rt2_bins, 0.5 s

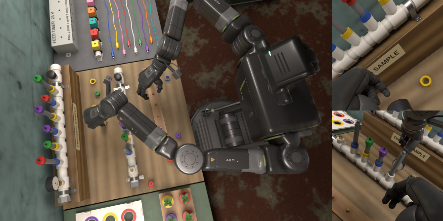R 455 -140 111, -6 24 -97, 97 25 0, 42, tips 15 18 124, 24 75 125, 6 75 125, -10 40 66, -21 39 59. L 692 -80 92, 0 -1 -100, -100 2 0, 24, tips 15 -20 124, 15 -73 126, 7 -44 74, -10 -40 66, -22 -39 60. Base. Camera 464 193 991, -6 -27 -96, -98 19 0

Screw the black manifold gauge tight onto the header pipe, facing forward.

0 128 128 128 128 128 128 143 128 128 128 128 128 128 128 128 128 128 128 128 128 128 128 128 128 112 128 128 130 225 128 124 128 128 135 128 128 128 128 128 128 128 128 128 128 128 128 128
